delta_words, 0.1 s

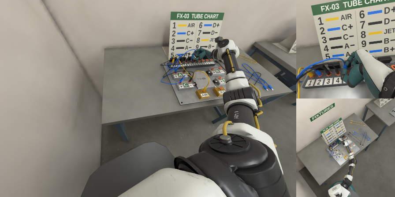R 347 417 638, -68 72 11, 14 -2 99, 2, tips 18 34 107, 18 57 109, 7 45 63, -10 43 56, -22 42 51. Base. Head -27 48. Camera 487, 6 84 55, 100 -7 0

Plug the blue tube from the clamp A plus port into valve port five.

R right 1 down 5 tipaway 1 close 2t501507496i501493496m500500500r500500500l500500500 B500500500
